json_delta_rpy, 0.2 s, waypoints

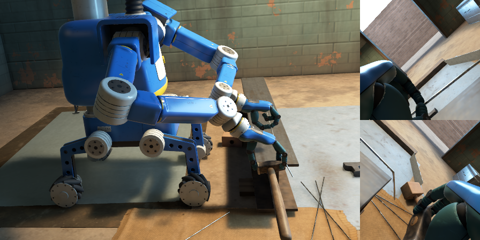R 492 -375 241, 14 -1 -99, 99 -6 14, 56, tips 13 12 124, 25 77 125, -1 89 126. L 536 -144 269, 44 0 -90, -90 0 -44, 0, tips 18 -39 105, 19 -51 108, 6 -44 64. Base. Camera 379 -1467 784, -12 94 -33, 99 10 -8

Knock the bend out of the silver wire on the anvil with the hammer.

{"right": {"position": {"x": -0.1, "y": 0.1, "z": 2.2}, "rotation": {"roll": -0.4, "pitch": -0.1, "yaw": 0.0}, "grip": 0.43, "thumb": {"thumb_x": 4.7, "thumb_y": 36.8, "thumb_z": -8.6}, "index": {"index_x": -4.8, "index_y": -18.8, "index_z": -3.9}, "middle": {"middle_x": 5.2, "middle_y": -15.7, "middle_z": -2.8}}, "left": {"position": {"x": -2.8, "y": 1.0, "z": 23.1}, "rotation": {"roll": 0.0, "pitch": -7.0, "yaw": 0.0}, "thumb": {"thumb_x": 0.2, "thumb_y": -4.8, "thumb_z": -2.2}, "index": {"index_x": 1.0, "index_y": 4.9, "index_z": -3.2}, "middle": {"middle_x": 0.0, "middle_y": -0.8, "middle_z": -0.8}}, "base": {"forward": 0.1, "left": -0.1, "turn_left": 0.0}}
